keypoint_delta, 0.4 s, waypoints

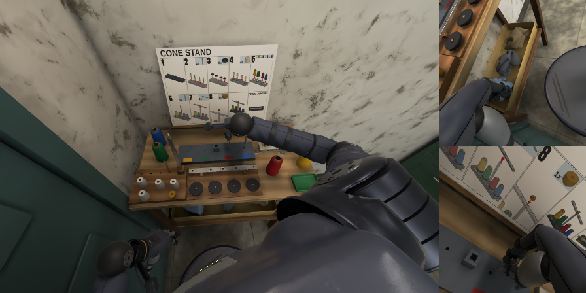R 38 546 478, -3 100 6, -7 -6 100, 0, tips 15 38 124, 23 51 125, 6 54 125, -10 42 60, -22 40 54. L -199 683 56, -14 96 -24, -58 -28 -77, 96, tips 15 12 123, 21 -106 124, 4 -106 125, -13 -107 122, -28 -104 102. Base. Head -33 52. Camera 661, 0 79 61, 100 0 0

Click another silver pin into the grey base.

R499502500500501501500501501t499505498i500499500m500496498r500500499l501500501 L500500500 B500500500 E501500
